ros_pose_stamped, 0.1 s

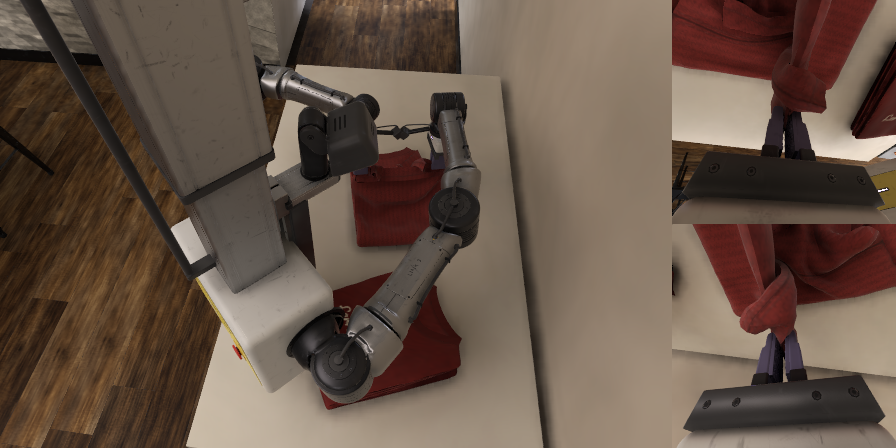R 603 90 975, -7 -11 -99, 52 85 -13, 8. L 423 202 977, -7 -11 -99, -52 -84 13, 7. Base. Camera -108 -450 1905, 32 48 -82, 81 -59 -3
right_pose: {position: {x: 0.6028, y: 0.0902, z: 0.9754}, orientation: {x: -0.270, y: -0.960, z: 0.065, w: 0.019}}
right_gripper: {position: 0.0078}
left_pose: {position: {x: 0.4228, y: 0.2021, z: 0.9770}, orientation: {x: 0.960, y: -0.274, z: -0.018, w: 0.063}}
left_gripper: {position: 0.0073}
base: {forward: 0.0000, left: 0.0000, turn_left: 0.000}

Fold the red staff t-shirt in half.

right_pose: {position: {x: 0.6048, y: 0.0928, z: 0.9733}, orientation: {x: -0.271, y: -0.960, z: 0.065, w: 0.018}}
right_gripper: {position: 0.0071}
left_pose: {position: {x: 0.4238, y: 0.2055, z: 0.9738}, orientation: {x: 0.959, y: -0.274, z: -0.017, w: 0.067}}
left_gripper: {position: 0.0066}
